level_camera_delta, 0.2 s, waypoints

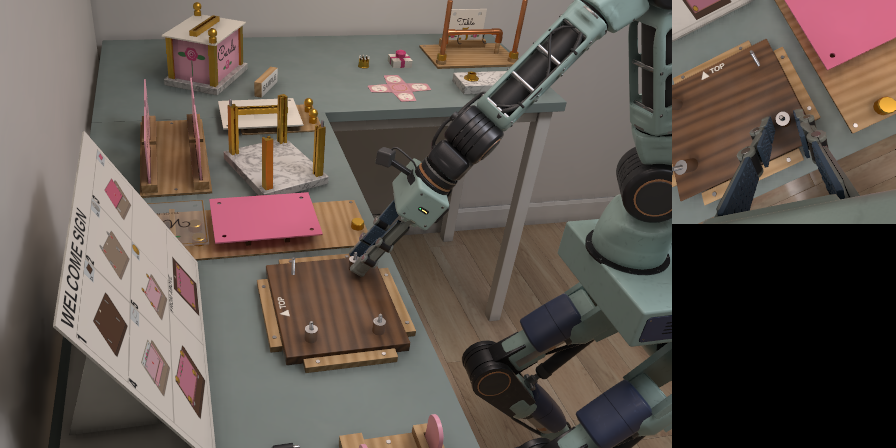R 87 717 947, -53 85 -1, -2 0 100, 31. Base. Camera 761, 3 57 82, 100 -6 0

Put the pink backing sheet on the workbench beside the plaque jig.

R500497501500501501500 B500500500
